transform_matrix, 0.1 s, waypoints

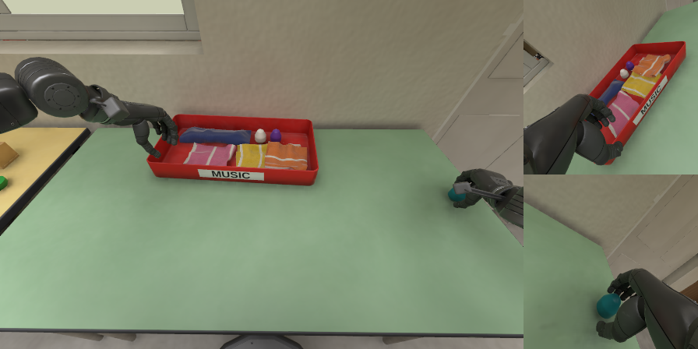R 508 -558 36, 30 -15 -94, 84 -42 34, 53, tips 15 13 124, 21 80 125, 4 81 125, -13 81 122, -28 82 109. L 545 239 177, 2 -8 -100, -88 47 -5, 35, tips 15 -22 124, 21 -72 125, 4 -72 125, -13 -73 122, -27 -75 109. Base. Head 0 40. Camera 140 0 514, 68 0 -74, 0 -100 0
right matrix: 0.444 0.843 0.304 0.508 0.896 -0.417 -0.153 -0.558 -0.002 0.340 -0.940 0.036; gripper: 0.053; thumb: 0.015 0.013 0.124; index: 0.021 0.080 0.125; middle: 0.004 0.081 0.125; ring: -0.013 0.081 0.122; little: -0.028 0.082 0.109
left matrix: -0.476 -0.880 0.016 0.545 -0.877 0.473 -0.080 0.239 0.063 -0.052 -0.997 0.177; gripper: 0.035; thumb: 0.015 -0.022 0.124; index: 0.021 -0.072 0.125; middle: 0.004 -0.072 0.125; ring: -0.013 -0.073 0.122; little: -0.027 -0.075 0.109
base: 0.000 0.000 0.000
head: 0.001 0.698

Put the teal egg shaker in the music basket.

right matrix: 0.441 0.842 0.310 0.508 0.897 -0.412 -0.156 -0.558 -0.004 0.347 -0.938 0.037; gripper: 0.046; thumb: 0.015 0.015 0.124; index: 0.021 0.079 0.125; middle: 0.004 0.079 0.125; ring: -0.013 0.080 0.122
left matrix: -0.471 -0.882 0.013 0.546 -0.879 0.469 -0.084 0.240 0.068 -0.051 -0.996 0.177; thumb: 0.015 -0.021 0.124
base: 0.001 0.000 0.000
head: 0.013 0.698
